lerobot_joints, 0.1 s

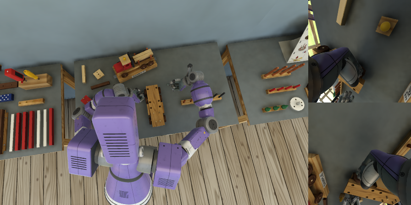R joints 83 43 -53 75 99 -89 110, 541 -145 74, -12 94 -31, -6 -31 -95, 0, tips 21 45 81, 18 48 125, 6 44 74, -10 40 66. L joints 62 34 -46 117 62 -79 -132, 473 19 47, 70 -51 -50, 67 22 70, 0, tips 21 -44 80, 17 -48 125, 6 -44 75, -10 -40 66. Torso joints 427. Base. Camera 127 -119 1181, 24 4 -97, 15 -99 0
{"right_j1.pos": 83.4, "right_j2.pos": 42.6, "right_j3.pos": -53.4, "right_j4.pos": 74.6, "right_j5.pos": 98.7, "right_j6.pos": -88.6, "right_j7.pos": 110.3, "right_grip.pos": 0, "right_thumb_x.pos": 20.9, "right_thumb_y.pos": 44.6, "right_thumb_z.pos": 80.6, "right_index_x.pos": 17.5, "right_index_y.pos": 48.2, "right_index_z.pos": 124.7, "right_middle_x.pos": 5.8, "right_middle_y.pos": 43.5, "right_middle_z.pos": 74.4, "right_ring_x.pos": -10.1, "right_ring_y.pos": 40.1, "right_ring_z.pos": 65.8, "left_j1.pos": 62.5, "left_j2.pos": 34.0, "left_j3.pos": -46.2, "left_j4.pos": 117.2, "left_j5.pos": 62.1, "left_j6.pos": -79.2, "left_j7.pos": -132.5, "left_grip.pos": 0, "left_thumb_x.pos": 21.0, "left_thumb_y.pos": -44.3, "left_thumb_z.pos": 80.1, "left_index_x.pos": 17.2, "left_index_y.pos": -48.0, "left_index_z.pos": 124.6, "left_middle_x.pos": 6.2, "left_middle_y.pos": -43.7, "left_middle_z.pos": 74.6, "left_ring_x.pos": -9.9, "left_ring_y.pos": -40.3, "left_ring_z.pos": 65.8, "t1.pos": 426.9, "forward.pos": 0.0, "left.pos": 0.0, "turn_left.pos": 0.0}

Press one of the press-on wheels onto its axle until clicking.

{"right_j1.pos": 82.9, "right_j2.pos": 43.3, "right_j3.pos": -54.2, "right_j4.pos": 76.9, "right_j5.pos": 98.6, "right_j6.pos": -88.8, "right_j7.pos": 124.8, "right_grip.pos": 0, "right_thumb_x.pos": 21.4, "right_thumb_y.pos": 44.4, "right_thumb_z.pos": 80.9, "right_index_x.pos": 17.5, "right_index_y.pos": 47.9, "right_index_z.pos": 124.8, "right_middle_x.pos": 5.8, "right_middle_y.pos": 43.5, "right_middle_z.pos": 74.3, "right_ring_x.pos": -10.1, "right_ring_y.pos": 40.1, "right_ring_z.pos": 65.7, "left_j1.pos": 62.5, "left_j2.pos": 34.0, "left_j3.pos": -46.2, "left_j4.pos": 117.2, "left_j5.pos": 62.1, "left_j6.pos": -79.2, "left_j7.pos": -132.5, "left_grip.pos": 0, "left_thumb_x.pos": 21.2, "left_thumb_y.pos": -43.8, "left_thumb_z.pos": 79.8, "left_index_x.pos": 16.8, "left_index_y.pos": -48.0, "left_index_z.pos": 124.8, "left_middle_x.pos": 6.2, "left_middle_y.pos": -43.7, "left_middle_z.pos": 74.5, "left_ring_x.pos": -9.9, "left_ring_y.pos": -40.3, "left_ring_z.pos": 65.7, "t1.pos": 426.9, "forward.pos": -0.1, "left.pos": 0.0, "turn_left.pos": 0.0}
